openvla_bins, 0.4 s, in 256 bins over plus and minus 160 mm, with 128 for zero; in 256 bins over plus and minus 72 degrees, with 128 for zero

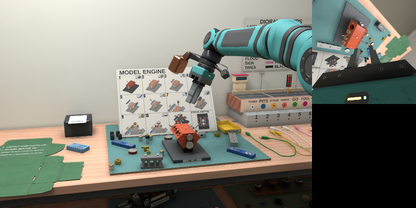R 129 -15 1098, -40 90 14, -49 -8 -87, 29. Camera 473, -1 -97 -24

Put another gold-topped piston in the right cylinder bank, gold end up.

79 154 123 144 89 100 75
